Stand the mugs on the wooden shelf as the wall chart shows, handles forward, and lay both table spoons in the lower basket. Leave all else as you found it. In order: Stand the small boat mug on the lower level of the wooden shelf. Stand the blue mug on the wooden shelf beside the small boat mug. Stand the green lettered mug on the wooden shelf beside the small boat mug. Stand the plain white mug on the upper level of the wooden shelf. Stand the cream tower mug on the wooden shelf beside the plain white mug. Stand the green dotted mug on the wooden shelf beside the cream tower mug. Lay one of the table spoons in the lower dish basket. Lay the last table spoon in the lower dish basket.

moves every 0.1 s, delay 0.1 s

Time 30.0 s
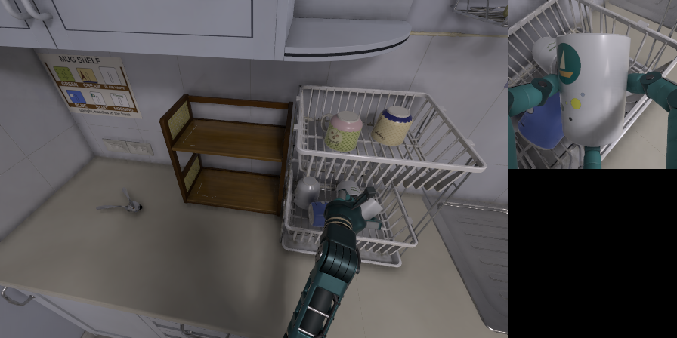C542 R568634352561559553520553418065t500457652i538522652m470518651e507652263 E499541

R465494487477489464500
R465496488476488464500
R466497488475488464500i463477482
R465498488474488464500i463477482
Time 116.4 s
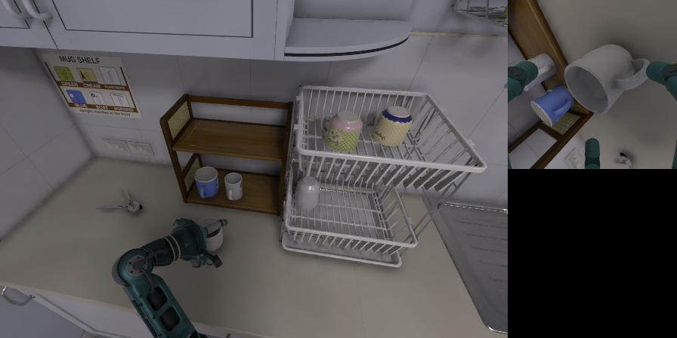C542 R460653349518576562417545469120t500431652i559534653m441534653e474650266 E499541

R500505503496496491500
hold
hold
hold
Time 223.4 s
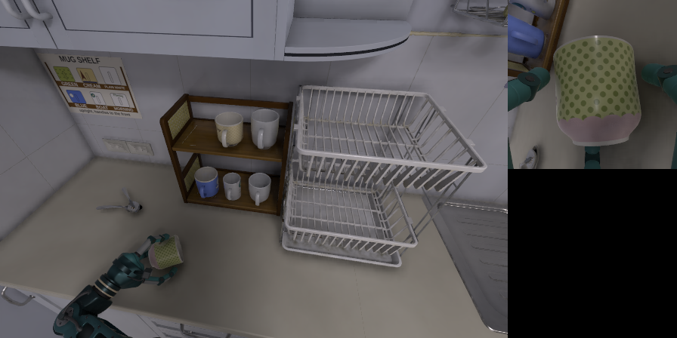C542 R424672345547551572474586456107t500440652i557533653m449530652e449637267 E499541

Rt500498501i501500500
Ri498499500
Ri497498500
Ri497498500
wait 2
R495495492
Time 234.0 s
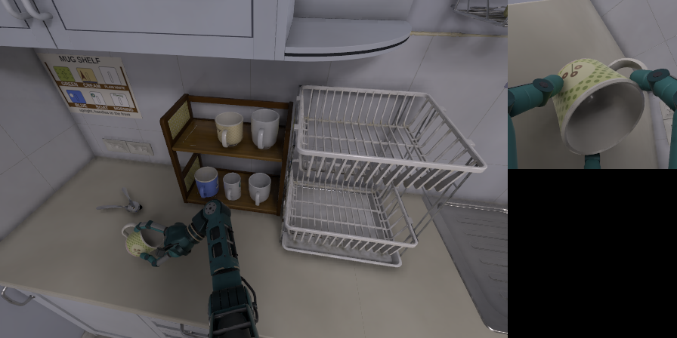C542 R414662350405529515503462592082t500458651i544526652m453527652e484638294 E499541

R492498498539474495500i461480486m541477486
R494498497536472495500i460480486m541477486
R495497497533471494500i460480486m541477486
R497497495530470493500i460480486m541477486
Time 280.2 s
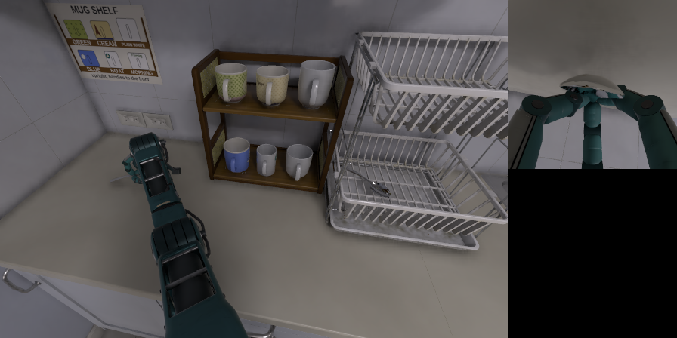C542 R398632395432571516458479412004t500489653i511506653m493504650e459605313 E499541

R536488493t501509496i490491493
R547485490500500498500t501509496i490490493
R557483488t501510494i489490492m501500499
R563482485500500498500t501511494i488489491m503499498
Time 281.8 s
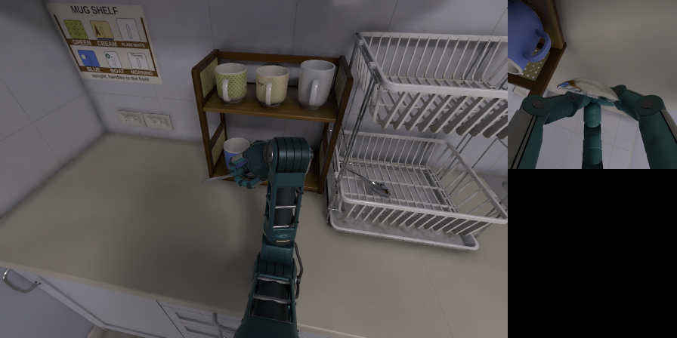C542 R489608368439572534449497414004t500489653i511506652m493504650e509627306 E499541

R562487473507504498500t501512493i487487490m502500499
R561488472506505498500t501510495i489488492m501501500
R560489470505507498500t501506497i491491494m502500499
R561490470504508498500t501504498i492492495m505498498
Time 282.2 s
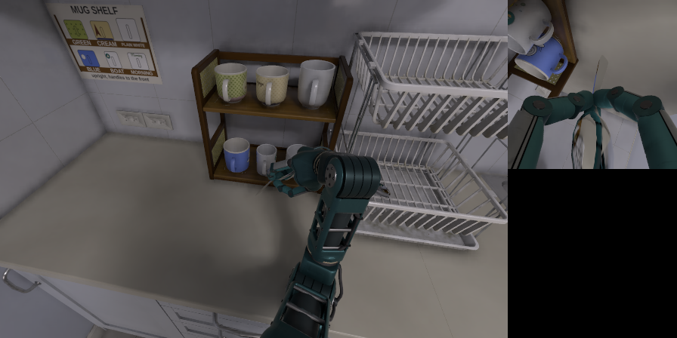C542 R514603357443569545443507418001t500493650i508505650m490506652e527627299 E499541

R561491472502508498500t501504498i492492495m505498498
R562491475500508499500t501504498i492492495m505498498
R563492478498508499500t501504498i492492494m506498497
R562493481497508500500t501504498i492493494m506498497
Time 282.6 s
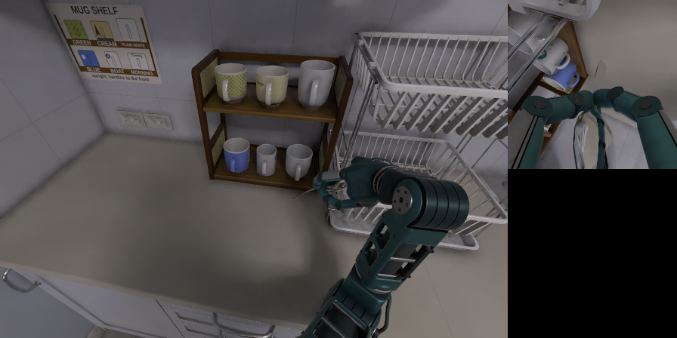C542 R536599346450568553435511424002t500493651i508505651m490506652e543625289 E499541

R557494484496508500500t501504498i492493494m506498497
R552495488495508501500t501505498i492492494m507497497
R545497494496508501500i492493494m507497496
R539499500497508501500t501504498i492493495m506498497
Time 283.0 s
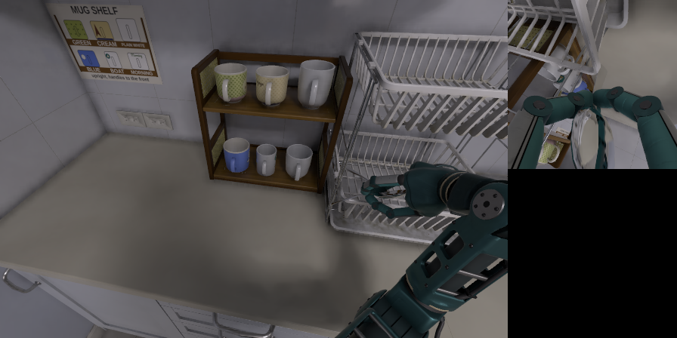C542 R561596339455571555427508432002t500493651i508505651m490506652e555618282 E499541

R534502508499509502500t501504497i492493494m506498497
R532504516499510503500t501505497i491492494m508497496
R533509527499511503500t501506497i489492493m510496495
R535513538499512503500i489491492m511495494
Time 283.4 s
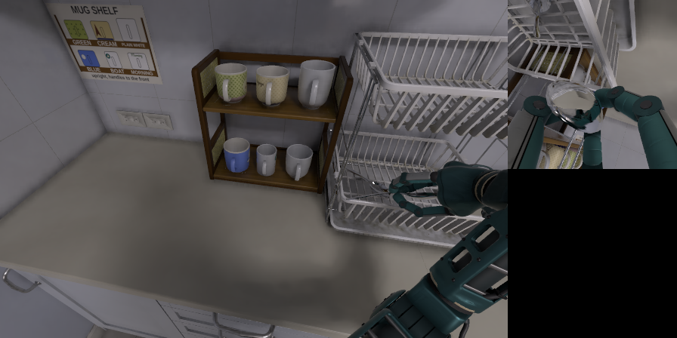C542 R579597341460571558419502442003t500493651i508505651m490506652e559614281 E499541

R536519546498513503500t501506497i488491492m512495494
R537523550498513503500t501506497i488492492m512495494
R536527550498513504500t501505497i489492492m512495494
R535529548499514506500t501505497i489492492m512495493
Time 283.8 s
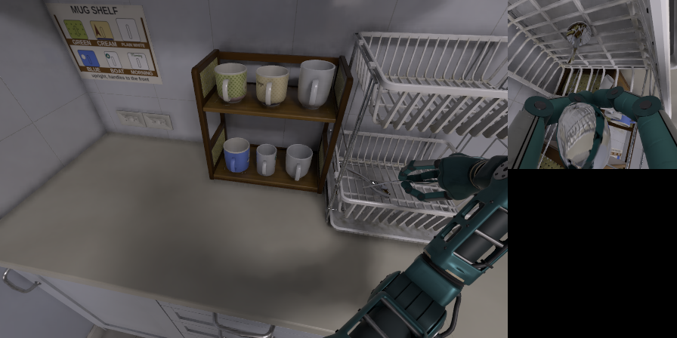C542 R594604358466571562410495456001t500494651i508505651m491505651e559608287 E499541

R531528541500514508500t501505497i489492492m512495493
R527526533501514508500t501505497i488492492m512495493
R521521525501513507500i489492493m512496494
R515517519500511506500t501505498i488492493m512496494
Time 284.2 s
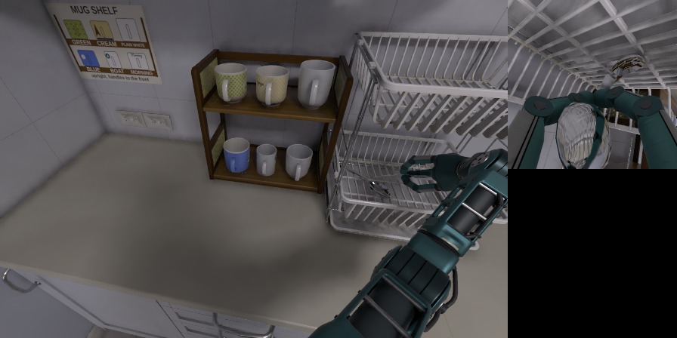C542 R606614373469568566405486471001t500494650i508505650m491505651e559598293 E499541

R510515514499508504500t501505498i488493493m512496493
R506515510499506503500t501505498m513496493
R503515506t501505497m513496493
R501514503t501505497m513496493
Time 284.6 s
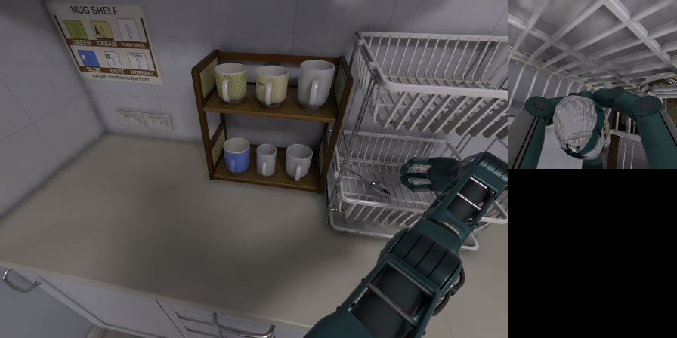C542 R612622380473566570404478484001t500494651i508505651m491505651e560590296 E499541

R500510501500501500500t501503498i490494494m510497495
Rt501504498i488493493m512497494
Rt501504498i486492491m512497494
Rt501504498m513497494
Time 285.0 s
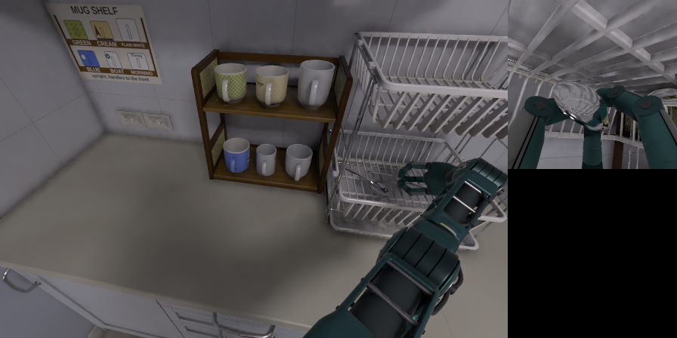C542 R613626381474566571404477486002t500494651i509505652m491505651e560591296 E499541

Rt500503498i489494493m510498495
Rt500501499i496498498m503499498
Rt500499500i501500500m499500500
Rt500499500m499501500
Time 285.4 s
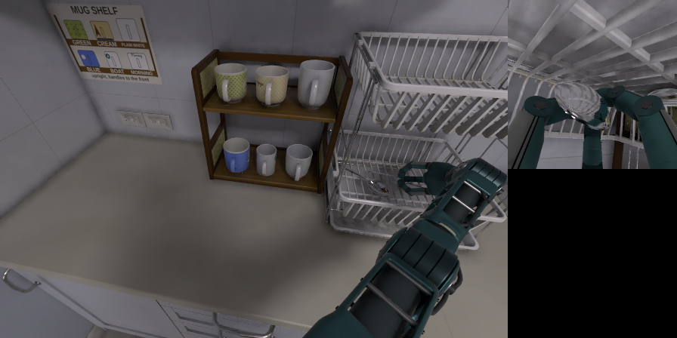C542 R613626381474566570404477486003t500493651i510506652m491505651e560591296 E499541

Rt500498500i501501500m498501500
Rt500497500i501501499m498501500
Rt500492500i505503499m495503500
Rt500489501i508505500m492504501
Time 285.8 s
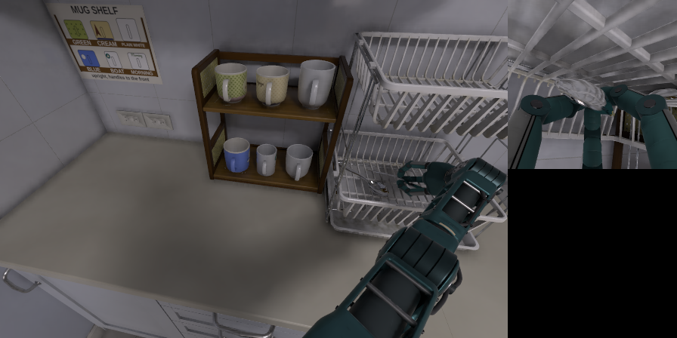C542 R613626381474566570404477486008t500490651i512507652m489507651e560591296 E499541

Ri509505500m494503501
Rt500495501i504502501
Ri500500501
Rt500499501
hold
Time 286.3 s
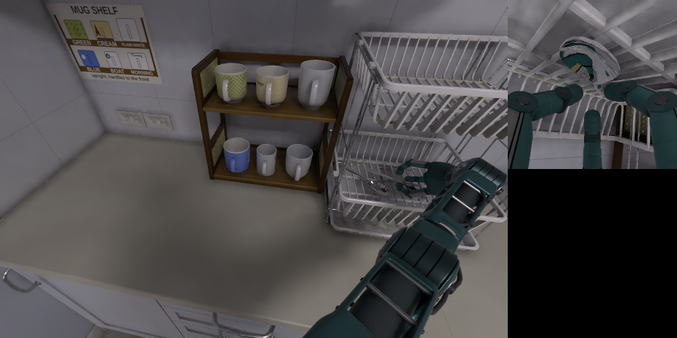C542 R613626381474566570404477486026t500480652i519511653m482510652e560591296 E499541

Rt500499500
hold
R500499499t500497500i502501500m497502501
R500491494t500492500i507504500m492504501
R502481488500499499500t500492500i507504500m492505500
R504470482501497495500
R505464477502494491500
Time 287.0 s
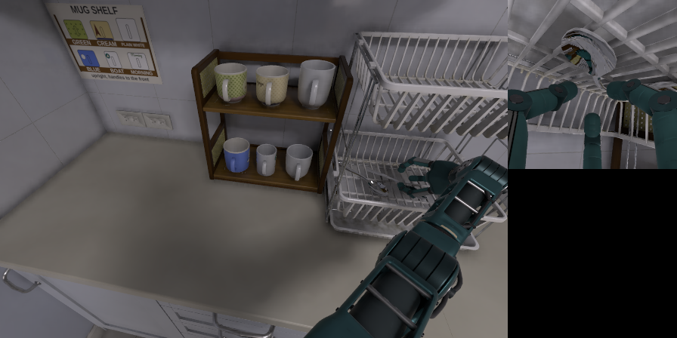C542 R613624379474566570404477486036t500473652i522513653m478513653e560593295 E499541

R506465472502494490500
R506468468501495492500
R507473458500500496500
R509474448499504499500
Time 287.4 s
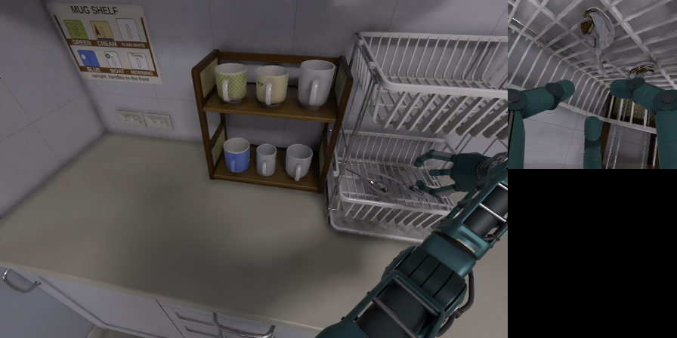C542 R616609368478568570403490479044t500470652i526515653m474515652e562597290 E499541

R512479440498508503500
R515482437498509505500
R521488436499510506500
R526493437500510506500
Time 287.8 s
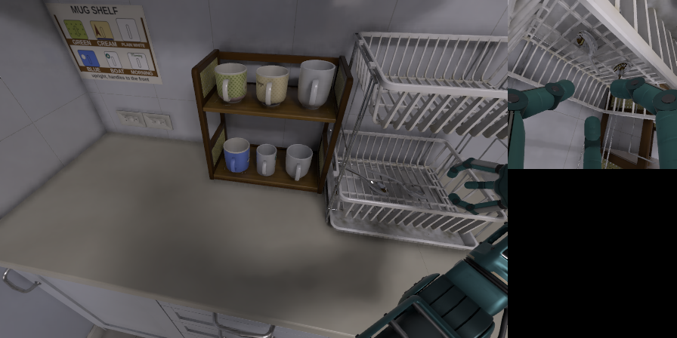C542 R620599345483569571401488488044t500470652i526515653m474515652e567600279 E499541

R528496441500510505500
R528497445500509504500
R526497451500508504500
R523498457501507504500
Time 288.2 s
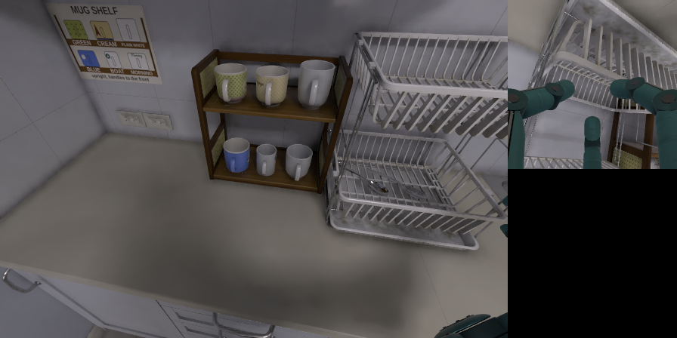C542 R630597323488568572402482500044t500470652i526515653m474515652e573599265 E499541

R519499464501506503500
R515499471500505502500
R509499483500503500500
hold
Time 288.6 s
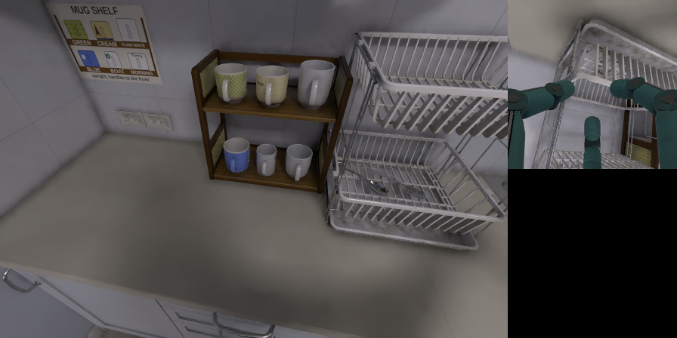C542 R639596305492566574403477510044t500470652i526515653m474515652e576596256 E499541

hold
hold
hold
hold
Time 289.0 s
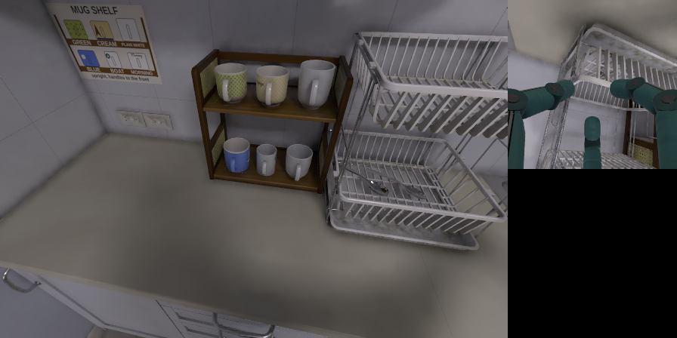C542 R640596303493566574403477511044t500470652i526515653m474515652e576596255 E499541

hold
hold
hold
hold
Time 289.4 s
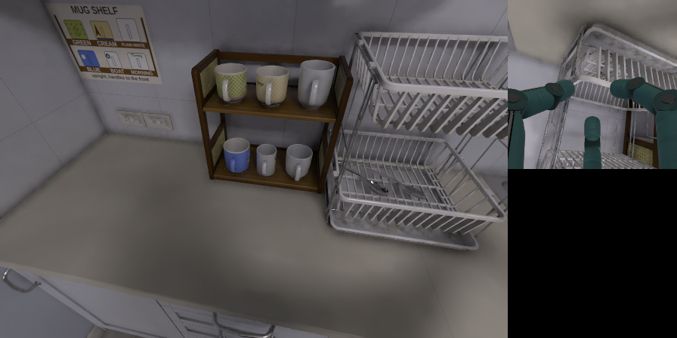C542 R640596303493566574403477511044t500470652i526515653m474515652e576596255 E499541

hold
hold
hold
hold
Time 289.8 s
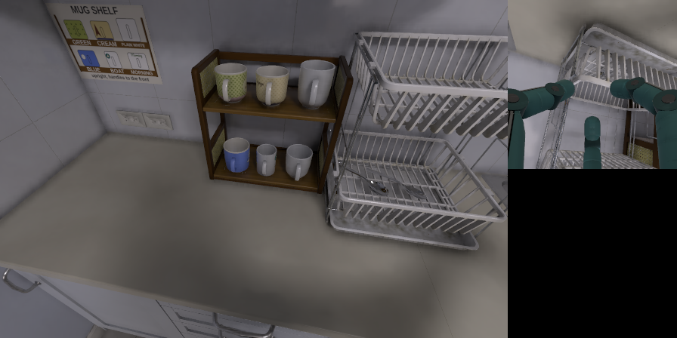C542 R640596303493566574403477511044t500470652i526515653m474515652e576596255 E499541

done
